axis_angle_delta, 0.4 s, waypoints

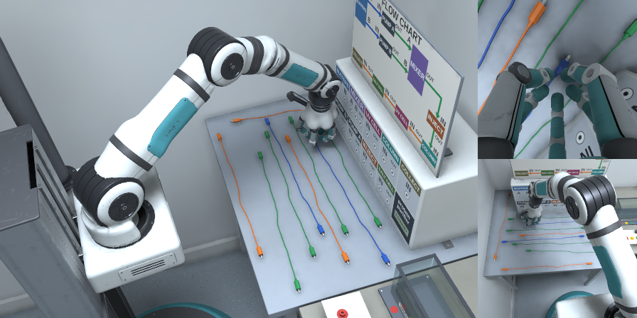R 658 278 53, 1 22 -97, 94 -34 -7, 24, tips 0 -20 147, 19 -6 146, 11 16 146, -11 16 146, -19 -6 147. Camera 163 -771 1170, 16 68 -72, 94 -33 -10

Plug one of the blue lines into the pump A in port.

position: 0.2 1.3 -3.3; rotation: -0.18 -0.97 -0.16 0.4; gripper: 2.4; thumb: 0.0 0.0 0.0; index: 0.0 0.0 0.0; middle: 0.0 0.1 0.0; ring: 0.0 0.1 0.0; little: 0.0 0.0 0.0
